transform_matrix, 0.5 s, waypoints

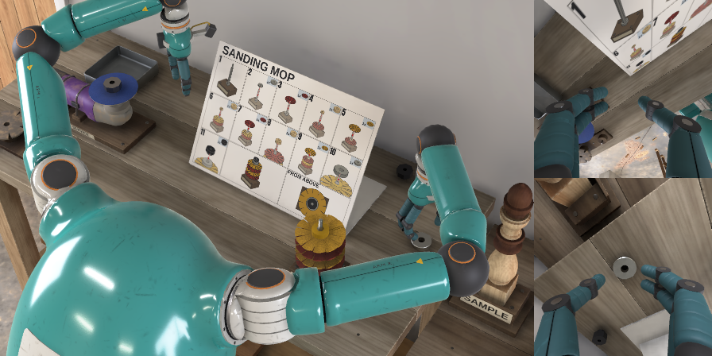R 558 -297 58, 0 -1 -100, -87 50 0, 49, tips 0 -34 146, 12 33 146, -12 33 146. L 501 281 228, 0 0 -100, -64 -77 0, 42, tips 0 30 145, 12 -29 146, -12 -29 147. Base. Camera -601 -761 1468, 56 42 -72, 57 -82 -3
right matrix: -0.499 -0.867 -0.004 0.558 -0.867 0.499 -0.010 -0.297 0.010 -0.001 -1.000 0.058; gripper: 0.049; thumb: 0.000 -0.034 0.146; index: 0.012 0.033 0.146; middle: -0.012 0.033 0.146
left matrix: 0.768 -0.640 0.000 0.501 -0.640 -0.768 0.000 0.281 0.000 0.000 -1.000 0.228; gripper: 0.042; thumb: 0.000 0.030 0.145; index: 0.012 -0.029 0.146; middle: -0.012 -0.029 0.147
base: 0.000 0.000 0.000

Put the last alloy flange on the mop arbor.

right matrix: -0.506 -0.862 -0.005 0.558 -0.862 0.506 -0.009 -0.296 0.010 -0.001 -1.000 0.022; gripper: 0.035; thumb: 0.000 -0.025 0.145; index: 0.012 0.026 0.146; middle: -0.012 0.025 0.147
